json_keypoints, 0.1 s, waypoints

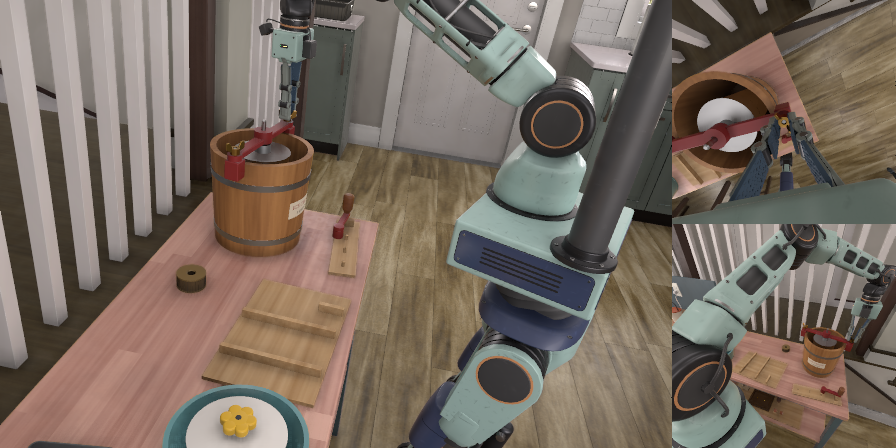R 639 -137 277, 0 0 -100, 21 -98 0, 17. Base. Camera -119 916 685, 43 -77 -47, -84 -54 11
{"arm": {"points": [638.7, -137.0, 396.9, 634.9, -119.0, 276.9, 642.8, -155.1, 276.9]}, "base": [0.0, 0.0, 0.000]}

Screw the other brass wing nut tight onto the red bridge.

{"arm": {"points": [640.0, -135.4, 397.5, 646.8, -120.5, 277.5, 633.3, -149.6, 277.4]}, "base": [0.8, 0.1, 0.000]}
